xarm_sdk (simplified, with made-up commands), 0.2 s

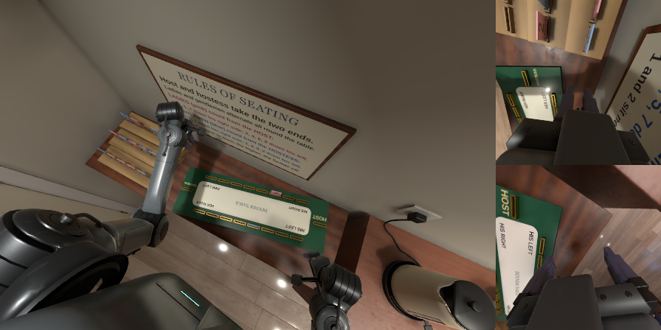R 252 -204 935, 0 0 -100, -69 -73 0, 94. L 394 449 948, 0 -1 -100, 99 14 0, 20. Base. Camera 207 31 1672, 31 20 -93, 55 -84 0
right.set_servo_cartesian([251.9, -204.1, 934.8, 179.9, -0.1, -43.3])
right.set_gripper_position(850)
left.set_servo_cartesian([394.0, 449.3, 948.1, 179.8, 0.5, 98.1])
left.set_gripper_position(181)
base.move(0.0, 0.0, 0.0)

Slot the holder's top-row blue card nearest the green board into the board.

right.set_servo_cartesian([252.1, -203.9, 934.8, 179.8, -0.1, -43.3])
left.set_servo_cartesian([388.9, 500.8, 950.1, 180.0, 0.1, 96.6])
